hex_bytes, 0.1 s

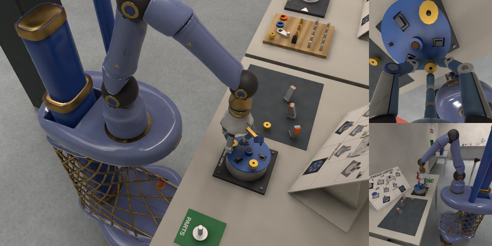R 138 870 609, 0 100 0, -100 0 -7, 32, tips 0 -24 146, 21 11 147, -21 12 146. Base. Camera 1817, -1 78 62, 100 2 0

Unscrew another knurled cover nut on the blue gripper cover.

800800800800800800CF48008338077BD7E47FF8227DD80A800800800
